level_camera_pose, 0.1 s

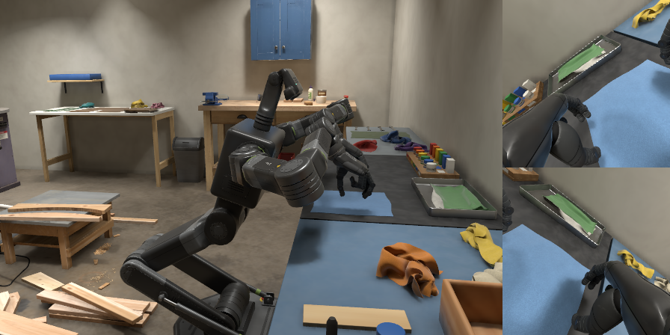R 311 392 1260, 1 100 6, 98 0 -18, 52, tips 15 14 124, 24 80 125, 6 80 125, -10 40 66, -21 39 59. L 350 392 1465, 0 100 -7, -98 1 19, 52, tips 15 -13 124, 24 -80 126, 7 -80 125, -10 -40 66, -22 -39 59. Base. Camera 459, 0 24 97, 100 2 0
R578598565501600506598500482052t500500500i500500500m500500500r500500500l500500500 L587598616500600493402501519052t500500500i500500500m500500500r500500500l500500500 B500500500

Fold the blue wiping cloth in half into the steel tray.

R578604565501600506598500482052t500501500 L587604616500600493402501519052
